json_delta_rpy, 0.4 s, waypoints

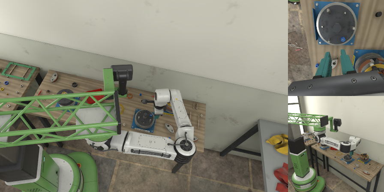R 662 210 120, 0 0 -100, 14 99 0, 26. Base. Camera 374 -377 1313, 16 52 -84, 98 -15 10

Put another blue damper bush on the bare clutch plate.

{"arm": {"position": {"x": 62.5, "y": -95.7, "z": -24.2}, "rotation": {"roll": 0.0, "pitch": 0.1, "yaw": -9.1}}, "base": {"forward": -0.2, "left": 0.1, "turn_left": 0.0}}
